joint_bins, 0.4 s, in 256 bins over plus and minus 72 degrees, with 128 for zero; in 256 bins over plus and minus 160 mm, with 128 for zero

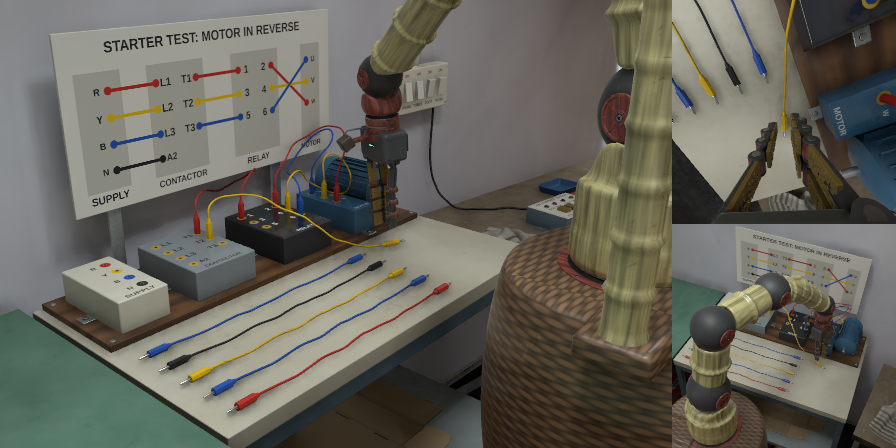R joints 19 9 73 50 -6 47 94, 589 -218 66, -3 -7 -100, 94 -33 0, 20. Torso joints 305. Base. Camera -239 847 561, 63 -69 -35, -74 -67 -1

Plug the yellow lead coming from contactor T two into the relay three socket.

128 128 128 128 128 128 128 38 128 128 128 128
